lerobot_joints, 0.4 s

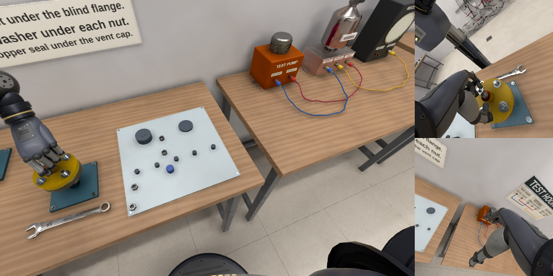R joints 132 59 -86 101 -86 98 -138, 479 -292 509, 0 0 -100, 100 0 0, 96, tips 15 -12 123, 21 106 124, 4 106 125, -13 107 122, -28 104 102. L joints 81 56 -90 76 113 -109 -133, 464 371 131, 0 0 -100, 91 41 0, 23, tips 16 -20 106, 17 -73 107, 7 -44 74, -10 -40 66, -22 -39 59. Torso joints 744. Camera 124 -13 602, 60 -10 -79, -17 -99 0
{"right_j1.pos": 131.8, "right_j2.pos": 59.2, "right_j3.pos": -85.7, "right_j4.pos": 100.9, "right_j5.pos": -85.9, "right_j6.pos": 97.8, "right_j7.pos": -137.9, "right_grip.pos": 100, "right_thumb_x.pos": 14.9, "right_thumb_y.pos": -12.0, "right_thumb_z.pos": 123.1, "right_index_x.pos": 21.1, "right_index_y.pos": 105.6, "right_index_z.pos": 124.2, "right_middle_x.pos": 3.9, "right_middle_y.pos": 106.3, "right_middle_z.pos": 125.3, "right_ring_x.pos": -12.5, "right_ring_y.pos": 106.7, "right_ring_z.pos": 121.6, "right_little_x.pos": -28.1, "right_little_y.pos": 104.4, "right_little_z.pos": 102.2, "left_j1.pos": 81.4, "left_j2.pos": 55.7, "left_j3.pos": -89.6, "left_j4.pos": 75.6, "left_j5.pos": 113.2, "left_j6.pos": -108.8, "left_j7.pos": -133.3, "left_grip.pos": 24, "left_thumb_x.pos": 16.4, "left_thumb_y.pos": -20.3, "left_thumb_z.pos": 105.9, "left_index_x.pos": 16.6, "left_index_y.pos": -73.1, "left_index_z.pos": 107.4, "left_middle_x.pos": 6.5, "left_middle_y.pos": -43.8, "left_middle_z.pos": 74.2, "left_ring_x.pos": -9.6, "left_ring_y.pos": -39.9, "left_ring_z.pos": 65.6, "left_little_x.pos": -21.5, "left_little_y.pos": -39.0, "left_little_z.pos": 58.7, "t1.pos": 744.3}

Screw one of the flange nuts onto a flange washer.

{"right_j1.pos": 131.8, "right_j2.pos": 59.1, "right_j3.pos": -85.7, "right_j4.pos": 100.8, "right_j5.pos": -85.9, "right_j6.pos": 97.8, "right_j7.pos": -137.9, "right_grip.pos": 100, "right_thumb_x.pos": 14.9, "right_thumb_y.pos": -12.0, "right_thumb_z.pos": 123.1, "right_index_x.pos": 21.1, "right_index_y.pos": 105.6, "right_index_z.pos": 124.3, "right_middle_x.pos": 3.9, "right_middle_y.pos": 106.3, "right_middle_z.pos": 125.3, "right_ring_x.pos": -12.6, "right_ring_y.pos": 106.7, "right_ring_z.pos": 121.6, "right_little_x.pos": -28.2, "right_little_y.pos": 104.3, "right_little_z.pos": 102.2, "left_j1.pos": 82.0, "left_j2.pos": 56.0, "left_j3.pos": -89.1, "left_j4.pos": 76.0, "left_j5.pos": 113.5, "left_j6.pos": -109.7, "left_j7.pos": -132.7, "left_grip.pos": 24, "left_thumb_x.pos": 16.3, "left_thumb_y.pos": -20.3, "left_thumb_z.pos": 105.9, "left_index_x.pos": 16.6, "left_index_y.pos": -73.2, "left_index_z.pos": 107.3, "left_middle_x.pos": 6.5, "left_middle_y.pos": -43.9, "left_middle_z.pos": 74.4, "left_ring_x.pos": -9.6, "left_ring_y.pos": -39.9, "left_ring_z.pos": 65.7, "left_little_x.pos": -21.3, "left_little_y.pos": -39.1, "left_little_z.pos": 58.7, "t1.pos": 744.3}
